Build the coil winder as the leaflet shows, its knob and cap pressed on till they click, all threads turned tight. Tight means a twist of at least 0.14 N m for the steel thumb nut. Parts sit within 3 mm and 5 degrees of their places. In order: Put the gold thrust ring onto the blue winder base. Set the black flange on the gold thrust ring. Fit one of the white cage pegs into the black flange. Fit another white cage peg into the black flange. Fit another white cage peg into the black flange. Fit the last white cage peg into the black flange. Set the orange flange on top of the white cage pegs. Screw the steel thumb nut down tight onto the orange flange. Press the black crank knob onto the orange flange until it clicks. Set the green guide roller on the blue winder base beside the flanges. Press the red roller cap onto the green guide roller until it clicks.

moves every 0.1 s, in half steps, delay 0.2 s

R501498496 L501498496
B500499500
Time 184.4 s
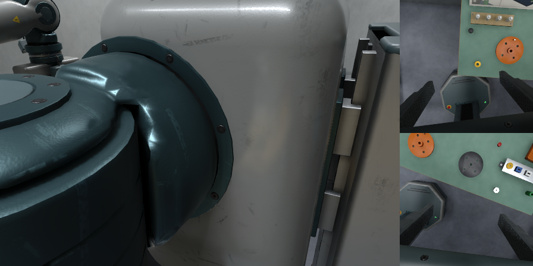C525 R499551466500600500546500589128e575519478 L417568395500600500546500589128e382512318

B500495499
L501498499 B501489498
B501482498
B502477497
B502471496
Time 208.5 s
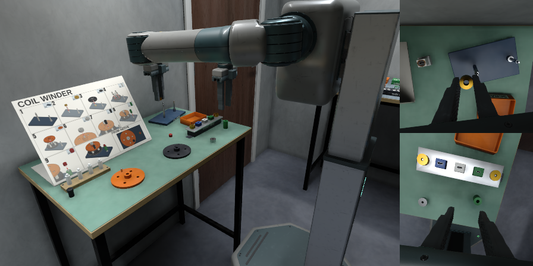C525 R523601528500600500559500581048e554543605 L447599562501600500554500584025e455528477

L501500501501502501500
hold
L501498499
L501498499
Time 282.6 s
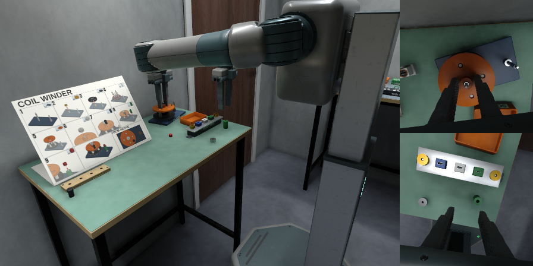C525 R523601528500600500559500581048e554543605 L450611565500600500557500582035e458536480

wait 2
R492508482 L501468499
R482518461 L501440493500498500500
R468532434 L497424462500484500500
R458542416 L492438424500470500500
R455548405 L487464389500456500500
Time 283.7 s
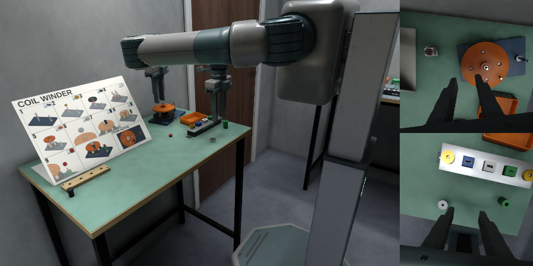C525 R514611509500600500559500581048e540551587 L447600547499600500534500594035e448530459

R486550468 L486512360499442499506e481504369
R495534487 L485510362499442499500
R501516496 L482510362499442499500
L478510363499444499500
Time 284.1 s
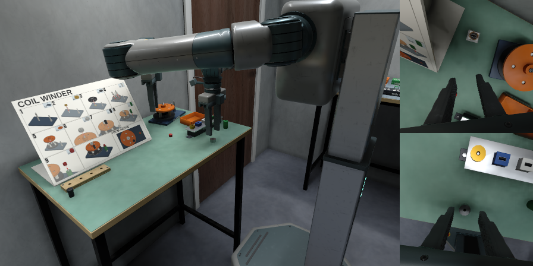C525 R509620500500600501559499581048e537557579 L444602524499600501501499600041e444531436

L473510365499444499500
L468510368499444499500
L465510371499442499500
L461510372500442500500
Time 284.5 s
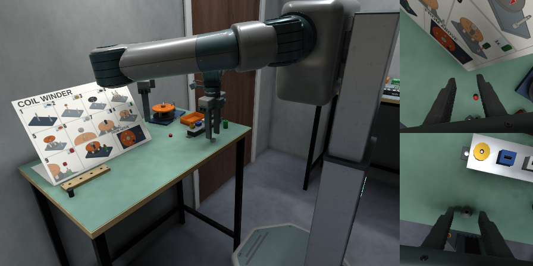C525 R509622500500600500559500581048e537557579 L440604501500600500469500595041e445532414

L458510373500442500500
L452508373499444501500e532490396
L448508374497444500500
L445508377499444499500
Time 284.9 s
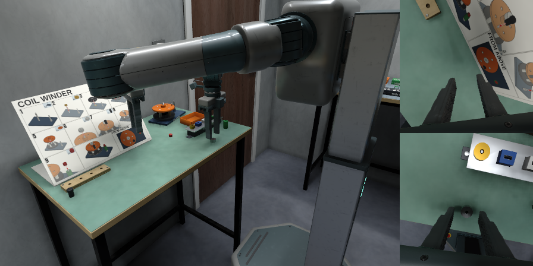C525 R509622500500600500559500581048e537557579 L434606482500600501442499582041e449532398

L441510379500444500500
L436510379500442500500
L433508379499442501500
L430508382499442501500
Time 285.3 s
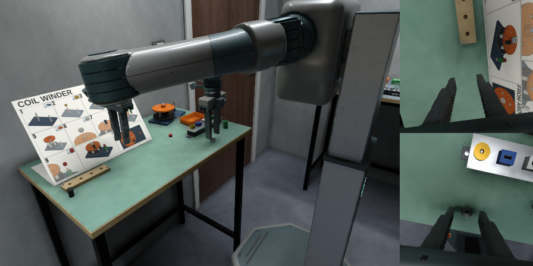C525 R509622500500600500559500581048e537557579 L423608459500600500417500555041e456530379

L430508382499444501500
L429508383499444501500
L429510383499444501500
L429512383499444501500
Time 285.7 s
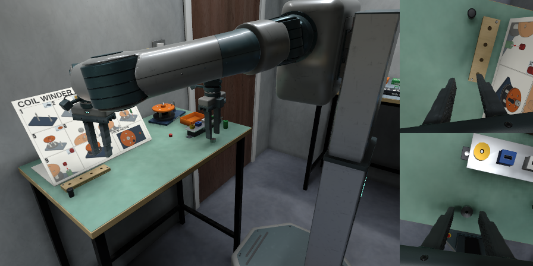C525 R509622500500600500559500581048e537557579 L412610441500600500404500529041e460530372

L433516387499446501500
L451530415499458501500e505504494
L470542447500474503500e496506504
L487536476500488503500
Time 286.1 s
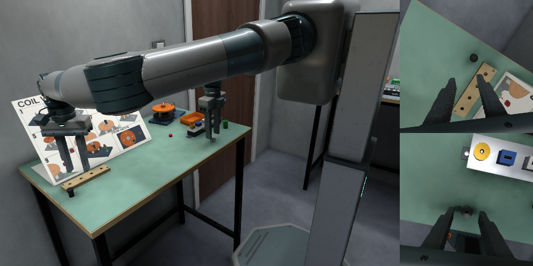C525 R509622500500600500559500581048e537557579 L400612422501600500400501496041e464529367

hold
hold
hold
hold
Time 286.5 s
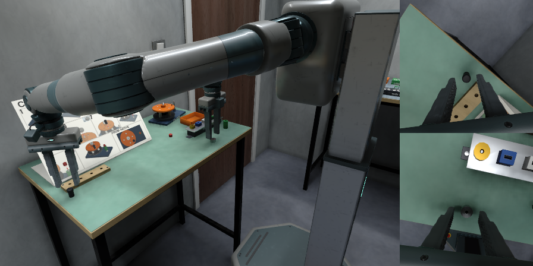C525 R509622500500600500559500581048e537557580 L396618415500600500401500485041e464530367

hold
hold
L503496503
hold
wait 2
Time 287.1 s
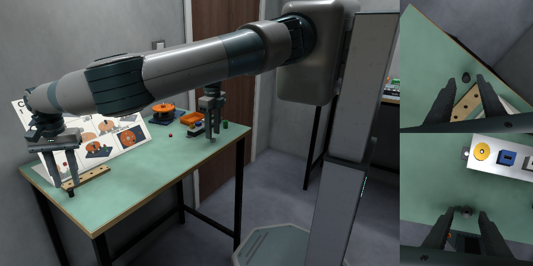C525 R509622500500600500559500581048e537557580 L396618415500600500401500485041e464530367

R503514500
R503528503
R504538501
R503534503
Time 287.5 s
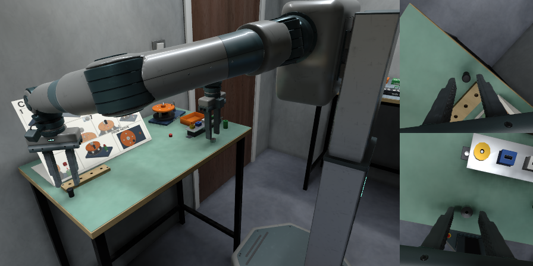C525 R509623500500600500559500581048e537557580 L396618415500600500401500485041e464530367

R501522501
hold
R503502500
hold
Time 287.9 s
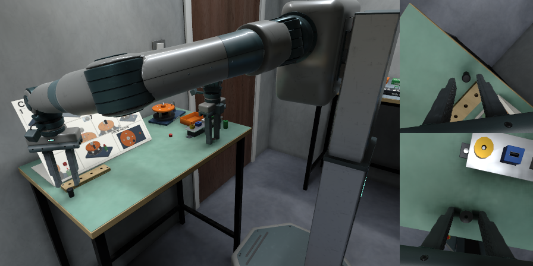C525 R509628500500600500559500581048e539560579 L396618415500600500401500485041e464530367

R503498500500500500460
R503498500500500500460
R503498500500500500461
hold
hold
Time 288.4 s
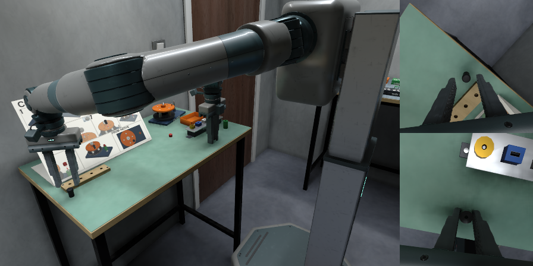C525 R509628500500600500559500581024e539561579 L396618415500600500401500485041e464530367

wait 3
R503470500
R499444504
R481422523
R462422546
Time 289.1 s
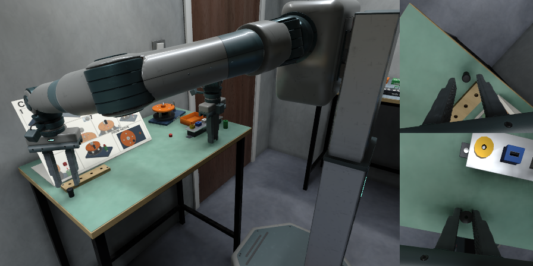C525 R509625500500600500559500581024e538559580 L396618415500600500401500485041e464530367

R438436571500498500500
R423454587500496500500
R415470596
R411476600500496500500
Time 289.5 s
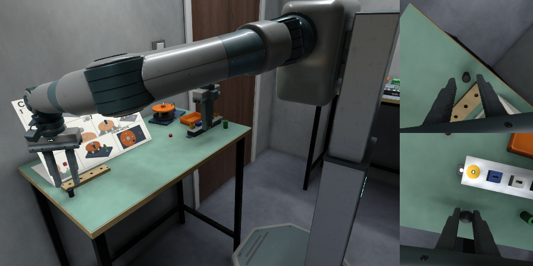C525 R502615507500600500558500581024e538551583 L396618415500600500401500485041e464530367

R412476599500496500500
R411476600500494503500
R412476599
R411476600501496501500
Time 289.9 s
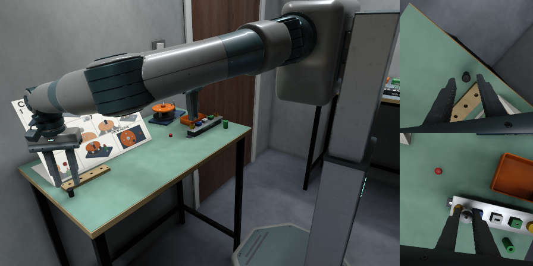C525 R487611524501600500556500583024e540545589 L396618415500600500401500485041e464530367

R411474600501496501500
R411476597501496501500
R412476599500496503500
R412476599501496501500
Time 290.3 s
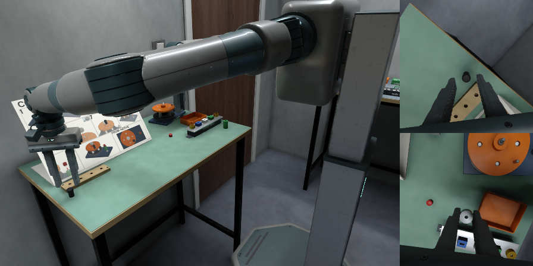C525 R471607541501600500554500584024e540539591 L396618415500600500401500485041e464530367

R412476599501496501500
R414476595503496503500
R427480580503496503500
R447484562
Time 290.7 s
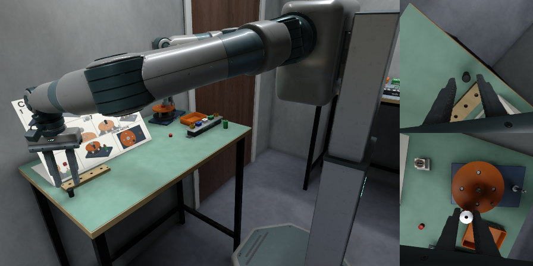C525 R456603557501600499552500585024e537535588 L396618415500600500401500485041e464530367

R470490538
hold
hold
hold
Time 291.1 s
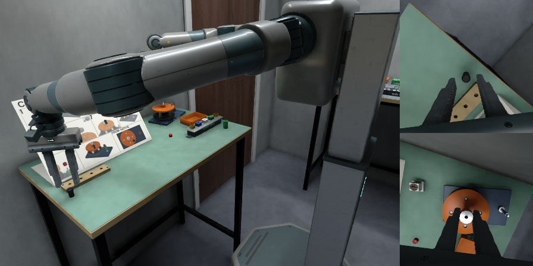C525 R447601567500600500551500586024e532531581 L396618415500600500401500485041e464530367

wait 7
R503496500
hold
hold
hold
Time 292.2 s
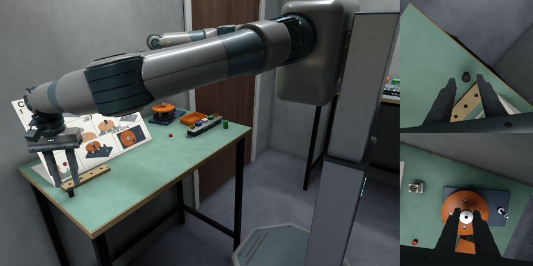C525 R446601567500600500551500586024e531531580 L396618415500600500401500485041e464530367

R517500491
R528504485
R528510485
R518514492
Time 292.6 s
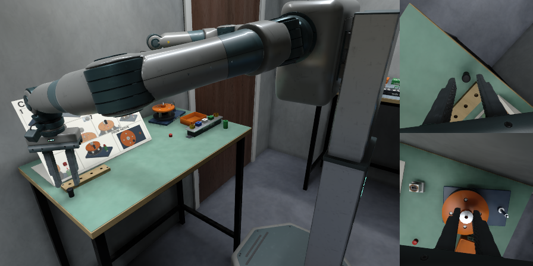C525 R448601566500600501551499586024e532531582 L396618415500600500401500485041e464530367

R508514497
R503514500
R503514500
R504514501
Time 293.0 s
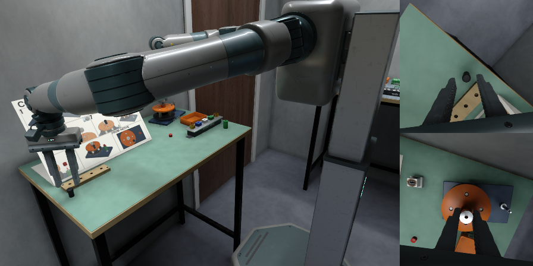C525 R450604565500600500551500586024e533533583 L396618415500600500401500485041e464530367

R504510501
hold
hold
hold
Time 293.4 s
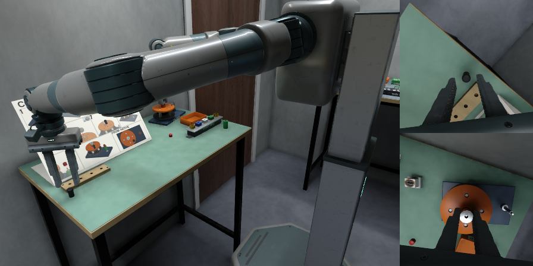C525 R450606565500600500551500586023e533534583 L396618415500600500401500485041e464530367

R503498500499514501500
R503498500499532501500
R503498500500548500500
R503498500500562500500
R503498500500586500500e497514489
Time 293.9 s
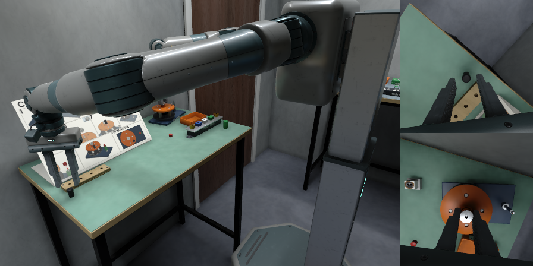C525 R450606565500600500556500583023e534535583 L396618415500600500401500485041e464530367

R503498500500612500500
R504498501500630500500
R504498501500638500500
R504498501500642500500
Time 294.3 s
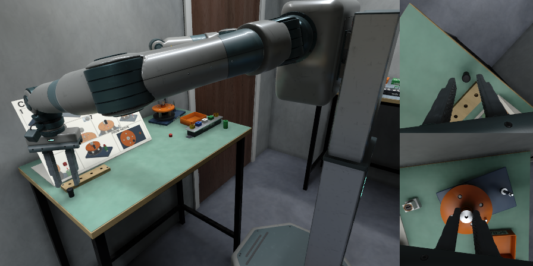C525 R450606565500600500591500541023e533536583 L396618415500600500401500485041e464530367

R504498501500642500500
R504498501500642500500
R504498501500642500500
R504498501500642500500
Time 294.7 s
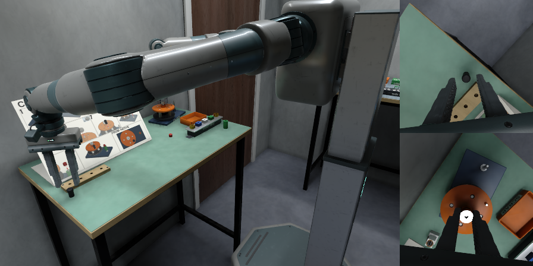C525 R450606565500600500596500472023e534537583 L396618415500600500401500485041e464530367

R504498501500642500500
R504498501500642500500
R504498501500642500500e495516487
R506498500500642500500
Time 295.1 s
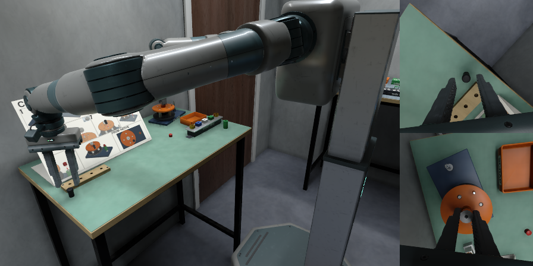C525 R450606565500600500545500411023e534538583 L396618415500600500401500485041e464530367

R506498500500638500500
R506498500500618500500
R506498500500590500500
R506498500500554500500
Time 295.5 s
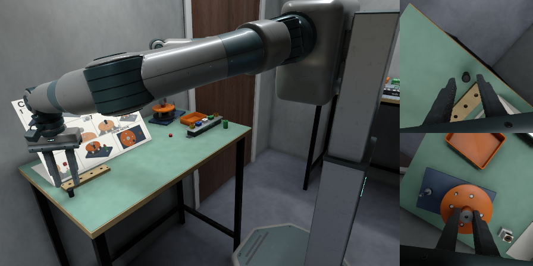C525 R449606565500600500466500406023e534541582 L396618415500600500401500485041e464530367

hold
hold
hold
hold
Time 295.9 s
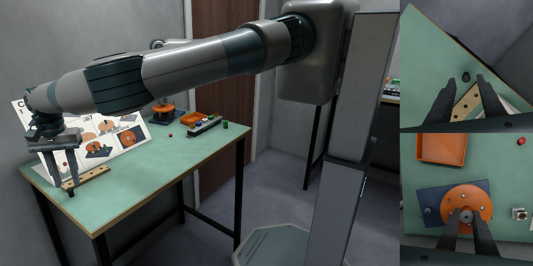C525 R450606565500600500431500428023e534542582 L396618415500600500401500485041e464530367

R506498500500498500512
hold
hold
hold
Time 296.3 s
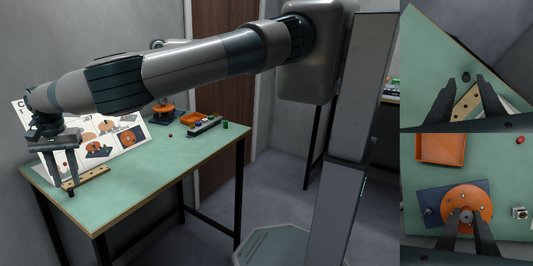C525 R450606565500600500431500428035e534542582 L396618415500600500401500485041e464530367

R501498499500488500500
R501498499500470500500
R503498500500438500500
R503498500500402500500
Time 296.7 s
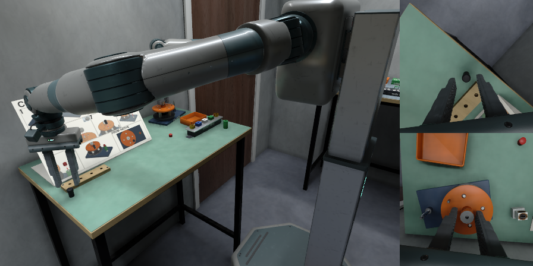C525 R450606565500600500433500426035e534542582 L396618415500600500401500485041e464530367

R504496501500376500500
R503496500500362500500
R503496500500358500500
R503498500500358500500
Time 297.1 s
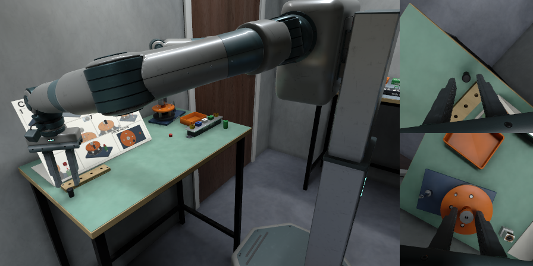C525 R450606565500600500482500402035e534540582 L396618415500600500401500485041e464530367

R504498498500358500500
R504498501500358500500
R504496501500358500500e497498494
R504496501499358501500
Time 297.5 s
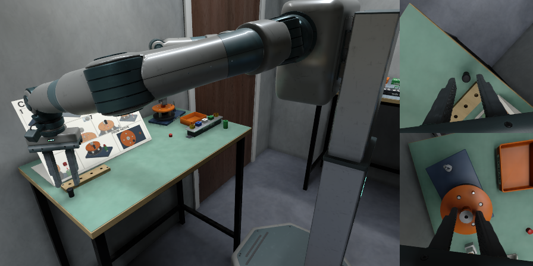C525 R450606565500600500568500426035e534538583 L396618415500600500401500485041e464530367

R503498500500358500500
R503498500500358500500
R503498500500358500500
R504498498500358500500
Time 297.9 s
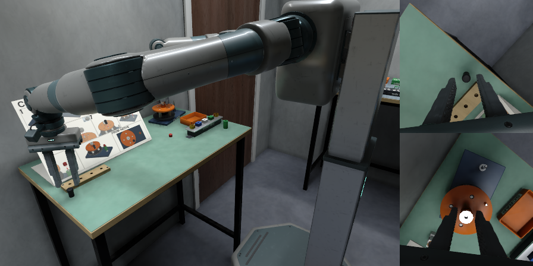C525 R450606565500600500600500499035e534537583 L396618415500600500401500485041e464530367

R506498500500356500500
R504498501500356500500
R504498501500370500500
R503496500500396500500
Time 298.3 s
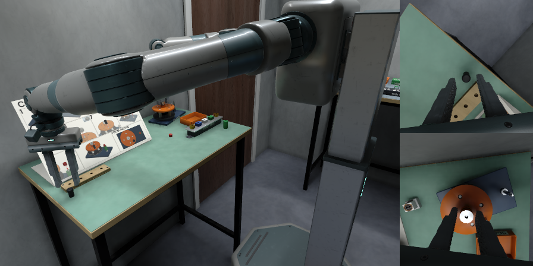C525 R450606565500600500575500566035e534536583 L396618415500600500401500485041e464530367

R503496500500430500500
R503498500500462500500
hold
hold
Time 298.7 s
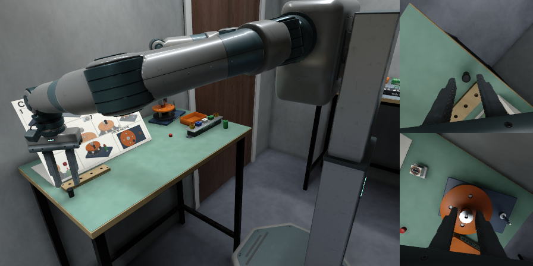C525 R450606565500600500525500597035e534534583 L396618415500600500401500485041e464530367

R506498500500500500465
hold
hold
hold
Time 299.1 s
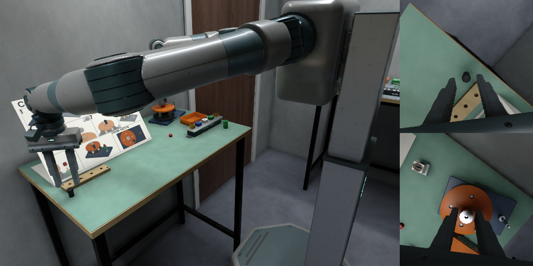C525 R450606565500600500523500597024e534534583 L396618415500600500401500485041e464530367

R503498500500508500500
R503498500500524500500
R503498500500548500500
R503498500500572500500
R504498501500598500500
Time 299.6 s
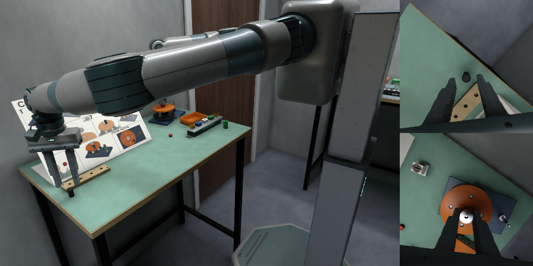C525 R450606565500600500528500596024e533534583 L396618415500600500401500485041e464530367

R504498501500620500500
R504498501500634500500e495514490
R504498501500642500500
R504498501500644500500
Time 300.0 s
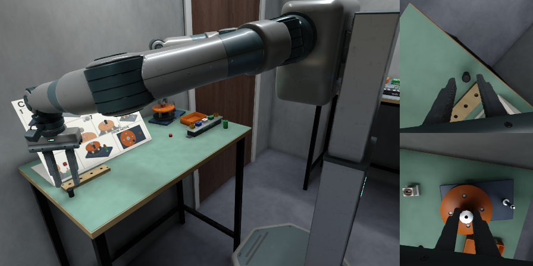C525 R450606565500600500577500564024e534535583 L396618415500600500401500485041e464530367

R503498500500644500500
R503498500500644500500
R503498500500644500500
R504498501500644500500
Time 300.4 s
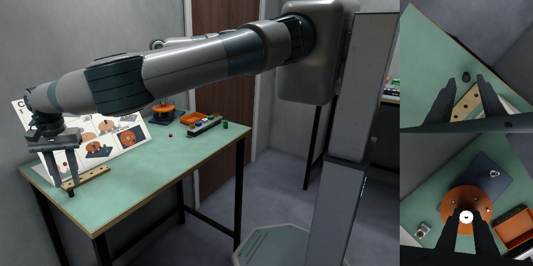C525 R450606565500600500600500497024e534537583 L396618415500600500401500485041e464530367

R504498501500644500500
R504498501500644500500
R504498501500646500500
R504498501500646500500e494516486
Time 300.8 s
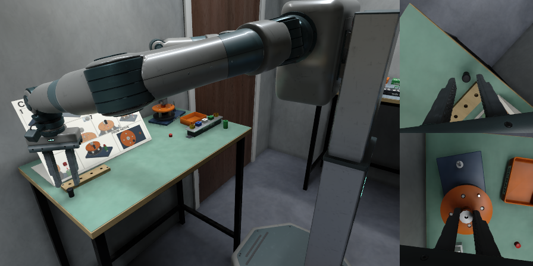C525 R450606565500600500565500424024e534538583 L396618415500600500401500485041e464530367

R504498501500644500500
R503498500500638500500
R503498500500626500500
R503498500500596500500
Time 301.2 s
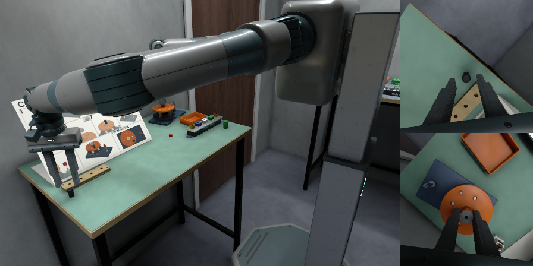C525 R450606565500600500477500403024e534541582 L396618415500600500401500485041e464530367

R503498500500556500500
hold
hold
hold
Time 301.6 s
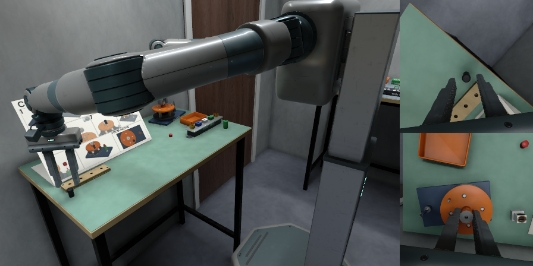C525 R450606565500600500432500427024e534542581 L396618415500600500401500485041e464530367

hold
R504498501499500501511
hold
hold
